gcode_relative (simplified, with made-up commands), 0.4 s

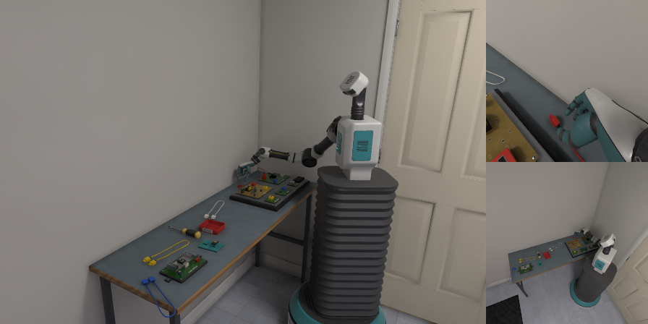R 575 -428 55, 16 39 -91, 98 -19 9, 15, tips 15 26 124, 15 68 125, 7 44 74, -10 40 66, -21 39 60. Base. Camera 564 1753 888, 0 -95 -31, -100 -1 1

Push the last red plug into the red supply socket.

G91 G1 X-1.0 Y-2.3 Z-0.6 A9.3 B2.0 C-12.2 S15.1
